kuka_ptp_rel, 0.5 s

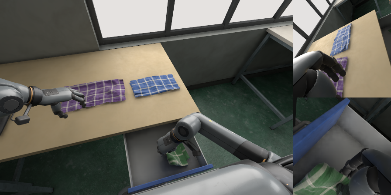R joints -14 48 -23 118 -124 70 117, 291 -169 679, -1 -26 -97, 1 97 -26, 0, tips 18 45 120, 25 60 124, 6 60 124, -13 55 121. L joints 65 96 -79 132 100 -31 -18, 493 200 892, 2 -4 -100, -49 87 -5, 59, tips 17 -9 124, 27 -85 125, 6 -85 125, -16 -85 121. Torso joints 604. Base. Head -14 52. Camera 143 -18 1353, 59 -15 -80, -24 -97 0

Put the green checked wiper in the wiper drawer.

R: PTP_REL {A1 1.36, A2 -3.20, A3 -3.43, A4 -4.52, A5 -3.02, A6 -2.42, A7 -0.90}
L: GRIP(59.6)
